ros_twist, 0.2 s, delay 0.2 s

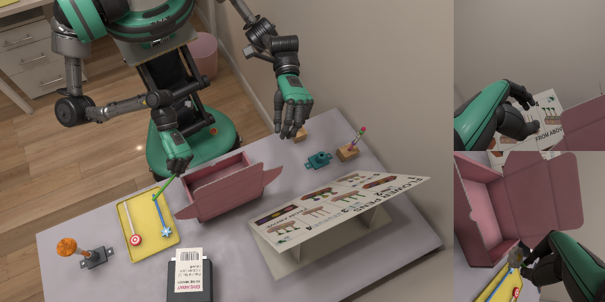R 526 -181 150, 26 -50 -83, 95 30 11, 0, tips 15 34 125, 17 51 125, 6 45 64, -10 42 57, -22 41 52. L 650 86 327, 48 -48 -73, -81 9 -58, 26, tips 15 -26 125, 24 -68 125, 6 -67 125, -10 -40 66, -21 -39 60. Camera 924 -205 950, -42 21 -88, 51 86 -4

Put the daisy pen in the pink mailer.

right_twist: {linear: {x: 0.096, y: 0.150, z: -0.081}, angular: {x: 0.02, y: -0.03, z: -0.54}}
right_gripper: {position: 0.000}
right_thumb: {thumb_x: 0.000, thumb_y: 0.011, thumb_z: -0.006}
right_index: {index_x: 0.005, index_y: -0.010, index_z: -0.005}
right_middle: {middle_x: 0.000, middle_y: 0.000, middle_z: -0.006}
right_ring: {ring_x: 0.000, ring_y: 0.000, ring_z: 0.000}
right_little: {little_x: 0.000, little_y: 0.000, little_z: 0.000}
left_twist: {linear: {x: 0.000, y: 0.000, z: 0.000}, angular: {x: 0.00, y: 0.00, z: 0.00}}
left_gripper: {position: 0.026}
left_thumb: {thumb_x: 0.000, thumb_y: 0.000, thumb_z: 0.000}
left_index: {index_x: 0.000, index_y: 0.000, index_z: 0.000}
left_middle: {middle_x: 0.000, middle_y: 0.000, middle_z: 0.000}
left_ring: {ring_x: 0.000, ring_y: 0.000, ring_z: 0.000}
left_little: {little_x: 0.000, little_y: 0.000, little_z: 0.000}
